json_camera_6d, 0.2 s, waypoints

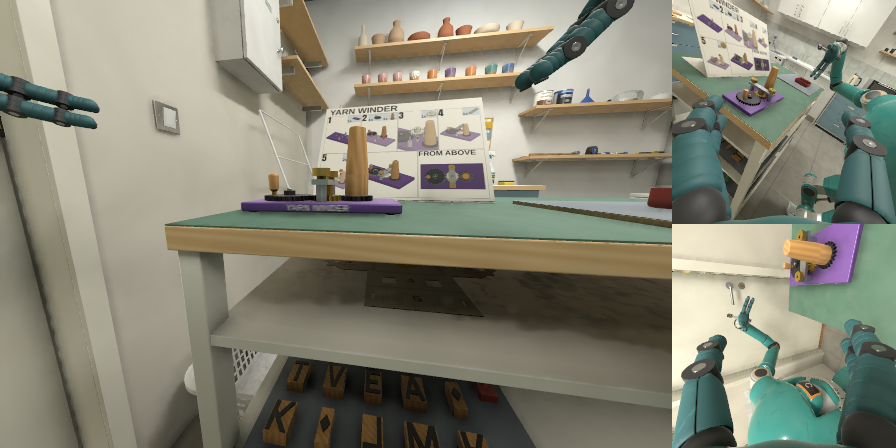R 153 -204 195, -85 43 30, 49 86 15, 126, tips 0 -75 146, 12 74 147, -12 74 147. L -301 -153 214, 95 2 30, 30 -17 -94, 126, tips 0 75 145, 12 -74 147, -12 -74 147. Base. Camera 44, 0 -98 -18
{"right": {"position": [0.153, -0.204, 0.195], "rotation": [0.191, -0.272, 0.943, 0.488, 0.860, 0.149], "gripper": 0.126, "thumb": [0.000, -0.075, 0.146], "index": [0.012, 0.074, 0.147], "middle": [-0.012, 0.074, 0.147]}, "left": {"position": [-0.301, -0.153, 0.214], "rotation": [-0.033, -0.986, 0.163, 0.296, -0.166, -0.941], "gripper": 0.126, "thumb": [0.000, 0.075, 0.145], "index": [0.012, -0.074, 0.147], "middle": [-0.012, -0.074, 0.147]}, "base": [0.000, 0.000, 0.000]}

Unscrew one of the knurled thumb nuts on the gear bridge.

{"right": {"position": [0.135, -0.200, 0.189], "rotation": [0.268, -0.081, 0.960, 0.494, 0.867, -0.064], "gripper": 0.126, "thumb": [0.000, -0.075, 0.146], "index": [0.012, 0.074, 0.147], "middle": [-0.012, 0.074, 0.147]}, "left": {"position": [-0.301, -0.153, 0.214], "rotation": [-0.034, -0.986, 0.164, 0.296, -0.166, -0.941], "gripper": 0.126, "thumb": [0.000, 0.075, 0.145], "index": [0.012, -0.074, 0.147], "middle": [-0.012, -0.074, 0.147]}, "base": [0.000, 0.000, 0.000]}
